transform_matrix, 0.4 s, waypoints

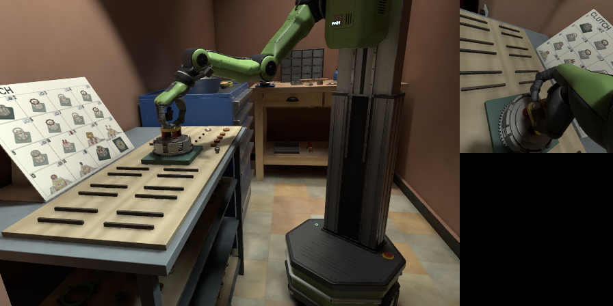R 718 -204 930, 0 0 -100, 99 -12 0, 0, tips 9 35 106, 26 55 108, 7 44 70, -10 42 62. Base. Camera 1144 553 1121, -62 -72 -31, -75 66 -5
matrix: 0.123 0.992 -0.003 0.718 0.992 -0.123 0.004 -0.204 0.004 -0.003 -1.000 0.930; gripper: 0.000; thumb: 0.009 0.035 0.106; index: 0.026 0.055 0.108; middle: 0.007 0.044 0.070; ring: -0.010 0.042 0.062
base: 0.000 0.000 0.000

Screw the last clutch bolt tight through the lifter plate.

matrix: 0.123 0.992 -0.003 0.718 0.992 -0.123 0.004 -0.204 0.004 -0.004 -1.000 0.930; thumb: 0.017 0.043 0.104; index: 0.021 0.046 0.104; middle: 0.007 0.044 0.069; ring: -0.010 0.041 0.060
